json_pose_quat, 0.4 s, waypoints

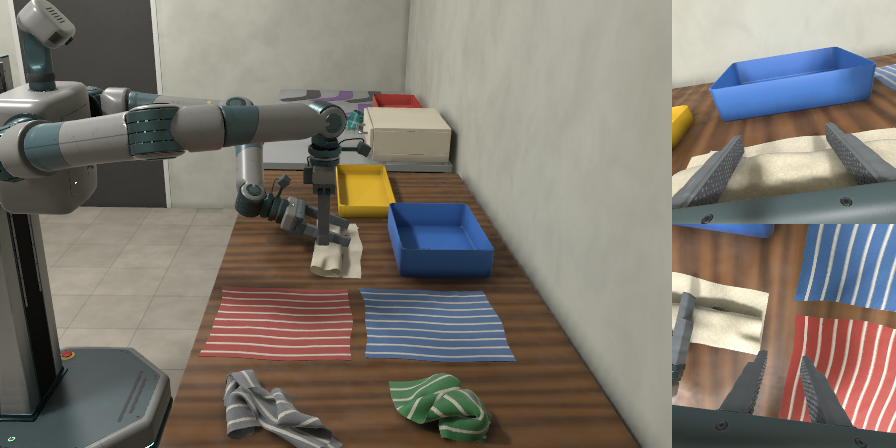R 759 -309 128, 0 0 -100, -1 -100 0, 45. L 816 -75 38, 95 -1 -32, -2 -100 0, 109. Base. Camera 753 -1606 676, 2 93 -37, 100 -2 2
{"right": {"position": [0.759, -0.309, 0.128], "rotation": [0.000, -1.000, 0.004, -0.002], "gripper": 0.045}, "left": {"position": [0.816, -0.075, 0.038], "rotation": [0.005, 0.813, -0.006, 0.582], "gripper": 0.109}, "base": [0.000, 0.000, 0.000]}

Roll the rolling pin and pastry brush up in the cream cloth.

{"left": {"position": [0.826, -0.075, 0.035]}}
